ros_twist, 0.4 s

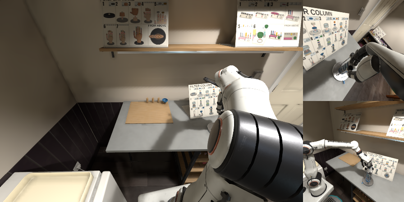R 458 -406 1124, -1 -4 -100, 28 -96 3, 31, tips 21 41 176, 34 92 178, 9 93 178, -14 57 94, -30 55 85. Base. Camera 27 141 1553, 81 -14 -57, -17 -99 0

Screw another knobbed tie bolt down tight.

twist: {linear: {x: -0.003, y: -0.001, z: -0.001}, angular: {x: -0.01, y: 0.00, z: 1.03}}
gripper: {position: 0.030}
thumb: {thumb_x: 0.000, thumb_y: 0.000, thumb_z: 0.000}
index: {index_x: 0.000, index_y: 0.000, index_z: 0.000}
middle: {middle_x: 0.000, middle_y: 0.000, middle_z: 0.000}
ring: {ring_x: 0.000, ring_y: 0.000, ring_z: 0.000}
little: {little_x: 0.000, little_y: 0.000, little_z: 0.000}
cmd_vel: {linear: {x: 0.000, y: 0.000}, angular: {z: 0.000}}
